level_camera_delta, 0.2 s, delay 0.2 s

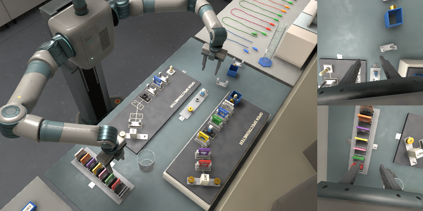R -188 1128 463, -1 100 1, 58 0 81, 67. L 298 1149 1044, -1 100 0, 88 1 -47, 67. Base. Camera 1243, 0 82 57, 100 0 0

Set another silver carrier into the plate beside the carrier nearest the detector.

R499535438499506500500 L580536478500494499513 B500500500
